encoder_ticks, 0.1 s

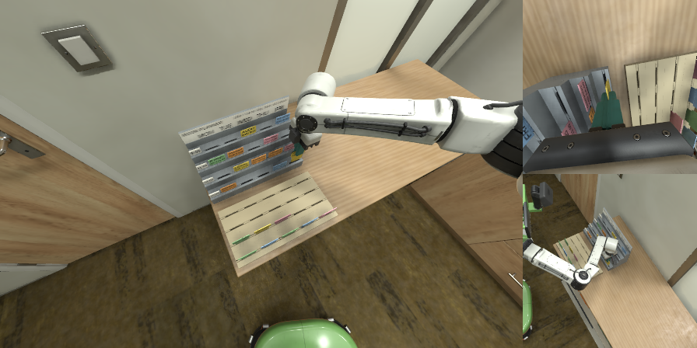R joints 41 79 -107 102 75 -76 -47, 852 33 97, -1 0 -100, -93 -37 1, 1. Torso joints 520. Base. Head -4 62. Camera 507 190 595, 47 -4 -88, -8 -100 0
2515,2941,832,3210,2905,1179,1512,1,520,0,0,2048,1999,2753

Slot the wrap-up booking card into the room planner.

2504,2930,827,3178,2894,1190,1497,0,520,0,0,2048,1998,2752
